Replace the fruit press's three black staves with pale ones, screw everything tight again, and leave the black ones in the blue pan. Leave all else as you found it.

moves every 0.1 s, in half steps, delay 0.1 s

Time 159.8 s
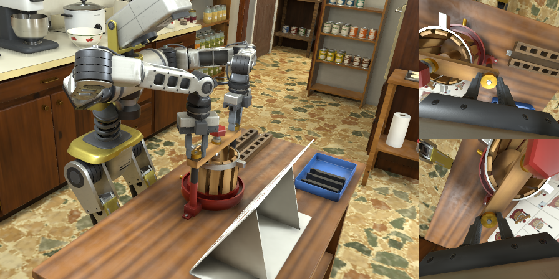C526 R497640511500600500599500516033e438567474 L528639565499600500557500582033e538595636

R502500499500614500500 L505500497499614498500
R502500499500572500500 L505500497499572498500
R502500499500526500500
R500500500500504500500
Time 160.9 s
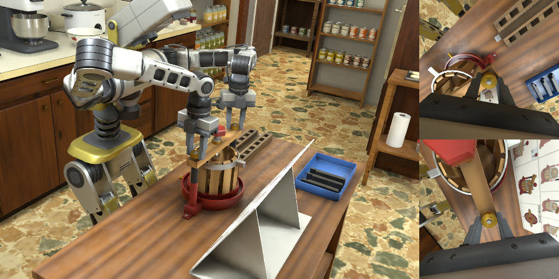C526 R497640511500600500582500443033e438563477 L528640565500600500598500518033e538596636

R502500499500404500500 L503500496499402498500
R500500500500384500500 L503500496500384500500
R500500500500382500500 L502500499500384500500
R500500500500382500500e501518488 L500500500500382500500e496488502
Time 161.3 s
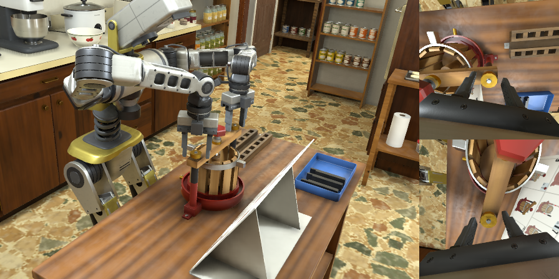C526 R498640511500600500600500506056e438567474 L529640565500600500566500575056e538596635

R500500500500382500500 L500500500500382500500
R500500500500382500500 L500500500500382500500
R500500500500384500500 L500500500500384500500
R500500500500384500500e500518491 L500500500500384500500
